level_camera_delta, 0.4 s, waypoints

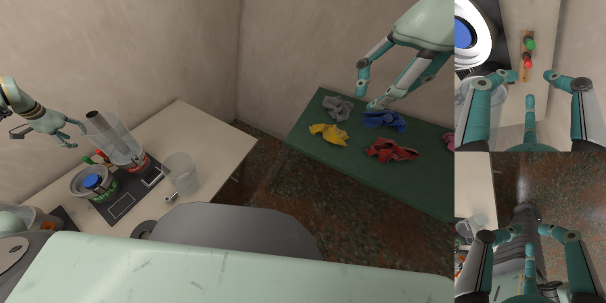R 287 176 257, 0 100 0, 50 0 -87, 32, tips 0 -24 147, 21 12 146, -21 12 146. L -636 477 415, -6 99 15, -99 -8 14, 51, tips 0 34 147, 29 -16 146, -29 -17 147. Base. Camera 1529, 0 81 59, 100 0 0

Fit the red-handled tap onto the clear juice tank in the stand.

R500500499500500500499i500500500m501501499 L498567517501492501499t500499500i499500500m501501499 B500500500
